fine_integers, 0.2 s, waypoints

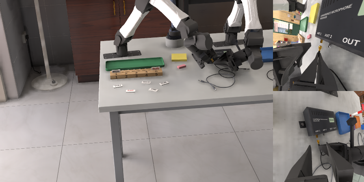R 319 85 839, -28 66 -70, 9 74 67, 46. L 337 120 807, -23 -86 -45, 3 45 -89, 4. Camera 2025 -494 1624, -87 12 -48, 16 99 -5
31936,8465,83884,279,-26505,-10362,4600,33652,11979,80710,-2161,-25206,15385,351

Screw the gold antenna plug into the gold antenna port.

31937,8467,83886,280,-26506,-10362,4600,33096,12110,80658,-2080,-25464,15492,0
